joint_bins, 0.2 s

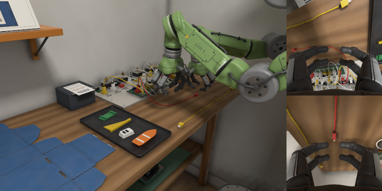R joints -34 -31 89 43 43 -146 93, 389 -58 36, -2 -31 -95, 100 -7 0, 24, tips 18 -20 130, 18 20 130, -18 20 130, -18 -20 131. L joints 2 -41 76 87 71 -151 -46, 405 180 88, 12 -12 -99, 34 94 -7, 26, tips 18 21 131, 18 -21 131, -18 -22 131, -18 21 131. Torso joints 650. Base. Camera -28 831 416, 60 -69 -41, -75 -66 1

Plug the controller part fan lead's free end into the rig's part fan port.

128 130 122 130 124 133 125 48 128 128 128 128 128 128 128 128 128 128 128 128 128 128 128 128 128 128 128 53 128 128 128 128 128 128 128 128 128 128 128 128 128 128 128 128
